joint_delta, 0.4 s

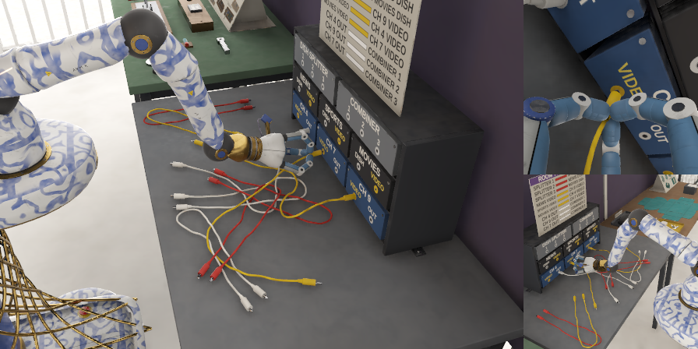R joints 11 66 5 96 -9 -55 58, 755 -61 868, 96 -1 -28, 13 -86 49, 5, tips 0 -10 132, 7 4 132, -11 7 132. Torso joints 571. Base. Camera 318 -1067 1628, 23 76 -60, 96 -29 -1

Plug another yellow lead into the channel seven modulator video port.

R499502501486501512501495t500507496i493496494m511494494 B500500500
